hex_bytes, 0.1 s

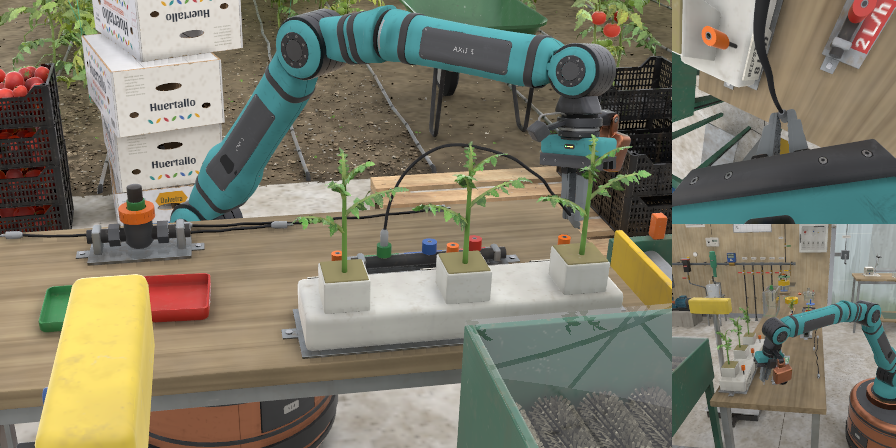R 379 612 1327, -1 96 -26, -67 19 72, 11. Camera 705, 0 43 90, 100 1 0

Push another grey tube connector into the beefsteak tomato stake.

91D7997AE7BC966791FFF
